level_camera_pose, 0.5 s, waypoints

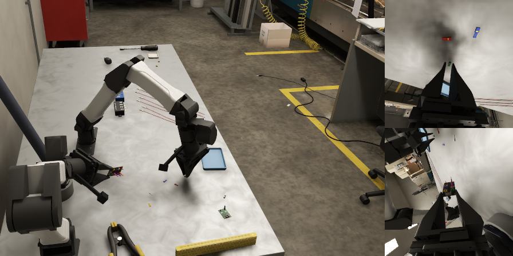R -220 757 944, 44 46 77, -37 87 -31, 29. L 18 850 1071, 20 97 16, -65 1 76, 14. Camera 865, 3 53 85, 100 -5 0
R445689486544546577463587469029 L505712518520597516435501576014

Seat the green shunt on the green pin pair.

R445689486544546577463587469019 L506709518506600501434503575014
